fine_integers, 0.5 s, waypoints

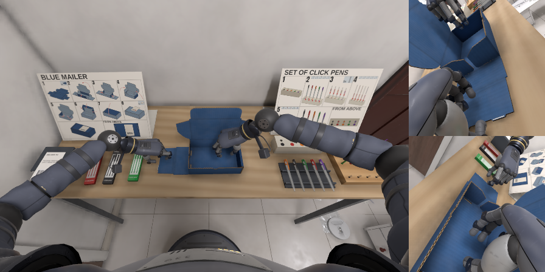R 461 -86 83, 6 0 -100, 0 100 0, 32, tips 15 22 124, 24 70 125, 5 69 126, -10 41 62, -21 40 56. L 459 183 21, 4 -18 -98, -20 96 -19, 24, tips 16 -20 109, 16 -73 110, 6 -44 73, -10 -40 65, -22 -39 58. Base. Head 0 54. Camera 123 1 671, 58 0 -81, 0 -100 0
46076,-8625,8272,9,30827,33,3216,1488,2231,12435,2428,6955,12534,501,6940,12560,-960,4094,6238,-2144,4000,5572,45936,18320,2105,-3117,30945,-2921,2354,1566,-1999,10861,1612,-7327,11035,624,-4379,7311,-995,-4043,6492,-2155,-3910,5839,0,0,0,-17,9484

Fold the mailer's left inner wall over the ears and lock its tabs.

45828,-8038,1113,28,30916,32,3174,1490,2357,12457,2470,6969,12540,514,6969,12557,-964,4035,6590,-2088,3873,5919,45793,18305,1002,-3176,30877,-3189,2921,1568,-1614,10708,1582,-7790,10766,645,-4376,7431,-995,-4047,6620,-2151,-3891,5964,1,0,-4,-20,9479
